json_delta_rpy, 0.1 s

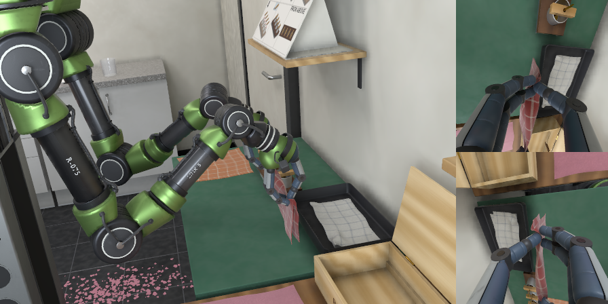R 573 -119 178, 24 0 -97, -97 1 -24, 0, tips 0 6 142, 12 20 146, -12 20 146. L 560 88 174, 24 0 -97, 97 1 24, 0, tips 0 11 143, 12 -2 144, -12 0 146. Base. Camera 308 -1083 695, 12 92 -37, 98 -17 -10

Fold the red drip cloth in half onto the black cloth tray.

{"right": {"position": {"x": 12.1, "y": 0.4, "z": 1.4}, "rotation": {"roll": -0.3, "pitch": -0.8, "yaw": 0.0}}, "left": {"position": {"x": 11.9, "y": 1.4, "z": 0.5}, "rotation": {"roll": 0.2, "pitch": -0.7, "yaw": 0.0}}}
